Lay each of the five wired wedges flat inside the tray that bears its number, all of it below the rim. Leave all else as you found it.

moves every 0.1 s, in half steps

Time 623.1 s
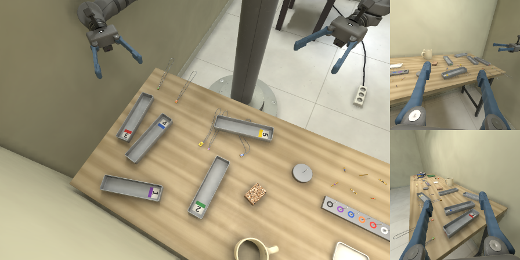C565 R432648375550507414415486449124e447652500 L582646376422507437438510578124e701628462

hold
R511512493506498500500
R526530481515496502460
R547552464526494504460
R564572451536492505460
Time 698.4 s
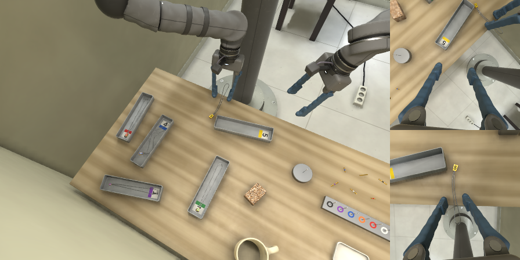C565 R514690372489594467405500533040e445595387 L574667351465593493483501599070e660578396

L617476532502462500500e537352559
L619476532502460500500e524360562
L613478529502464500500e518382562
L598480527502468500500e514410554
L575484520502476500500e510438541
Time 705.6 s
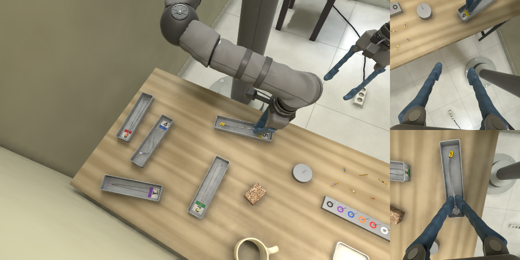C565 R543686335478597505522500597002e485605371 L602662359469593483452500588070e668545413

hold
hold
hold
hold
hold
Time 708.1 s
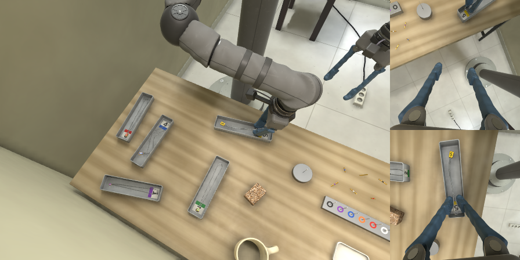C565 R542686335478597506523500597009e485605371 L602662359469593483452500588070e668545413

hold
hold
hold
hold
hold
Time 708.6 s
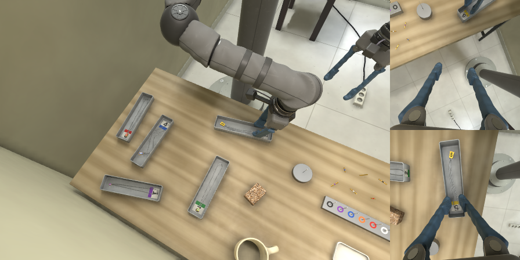C565 R542686335478597505523500597021e485605371 L602662359469593483452500588070e668545413

hold
hold
hold
hold
hold
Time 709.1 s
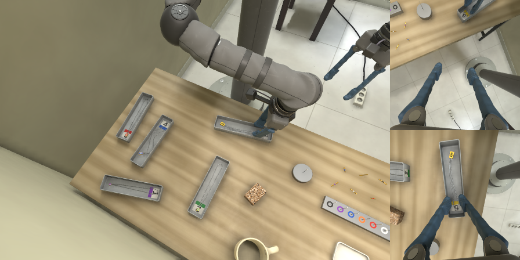C565 R542685335478597505523500597021e485605371 L602662359469593483452500588070e668545413

hold
hold
hold
hold
hold
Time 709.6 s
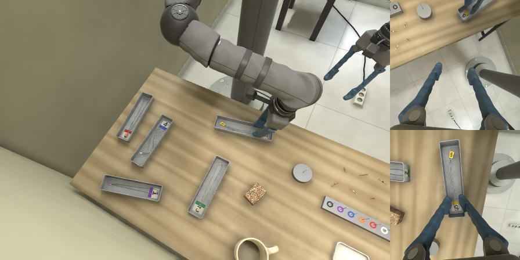C565 R542685335478597505523500597021e485605371 L602662359469593483452500588070e668545413

hold
hold
hold
hold
hold
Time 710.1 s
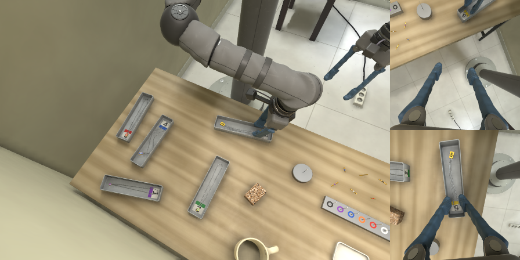C565 R542686335478597505523500597021e485605371 L602662359469593483452500588070e668545413

hold
hold
hold
hold
hold
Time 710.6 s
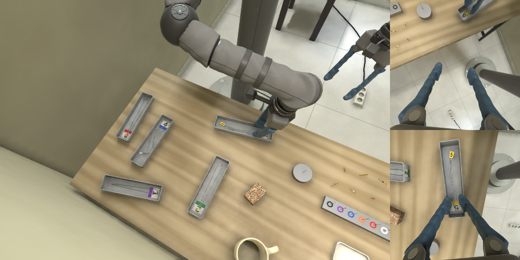C565 R542686335478597505523500597021e485605371 L602662359469593483452500588070e668545413

hold
hold
hold
hold
hold
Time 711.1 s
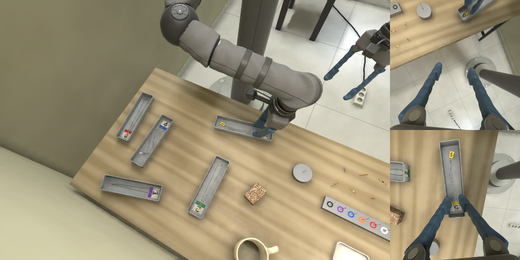C565 R542686335478597505523500597021e485605371 L602662359469593483452500588070e668545413

hold
hold
hold
hold
hold
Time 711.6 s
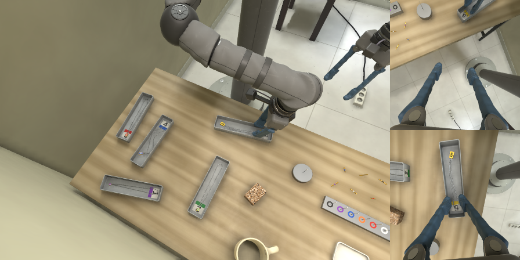C565 R542686335478597505523500597021e485605371 L602662359469593483452500588070e668545413

hold
hold
hold
hold
hold
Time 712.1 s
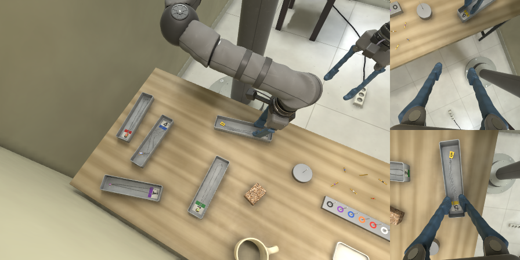C565 R542686335478597505523500597021e485605371 L602662359469593483452500588070e668545413

hold
hold
hold
hold
hold
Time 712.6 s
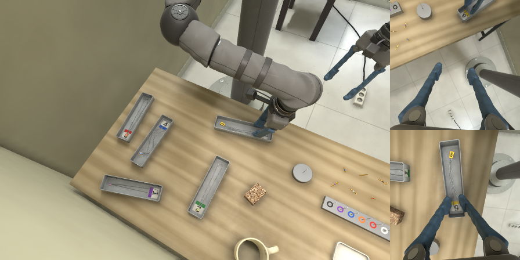C565 R542686335478597505523500597021e485605371 L602662359469593483452500588070e668545413

hold
hold
hold
hold
R500496500
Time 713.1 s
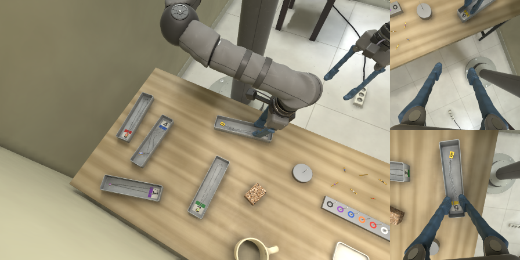C565 R542686335478597505523500597021e485605371 L602662359469593483452500588070e668545413

R500484500
R500468502500500500539
R497454513
R490446527
R485438545
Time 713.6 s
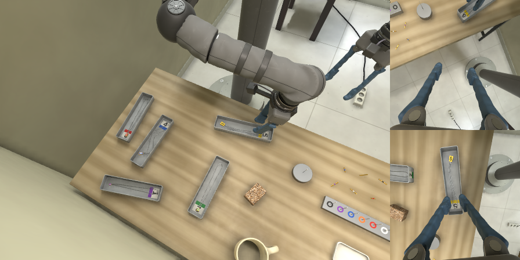C565 R542680336478597505523500597023e483601371 L602662358469593483452500588070e668545413

R479432557
R476430568
R475432572
R478442567
R482454558
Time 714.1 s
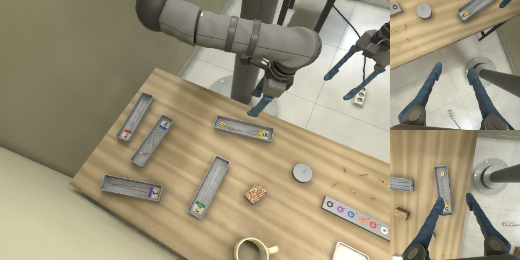C565 R538666349479598504523501597060e472593373 L602662359469593483452500588070e668545413

R486470543
R490482527
R495490514
R498496507
hold
